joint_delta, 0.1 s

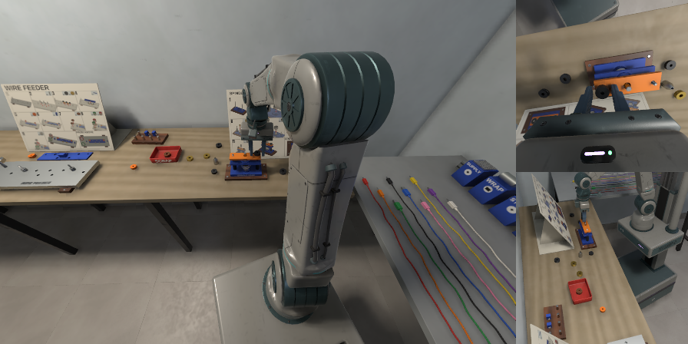R joints 17 9 13 107 -3 64 -162, 485 -46 117, 0 -1 -100, 37 93 -1, 34. Torso joints 344. Camera -1 123 556, 64 -23 -73, -33 -94 0

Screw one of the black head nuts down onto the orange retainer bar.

R500501500498500501501466
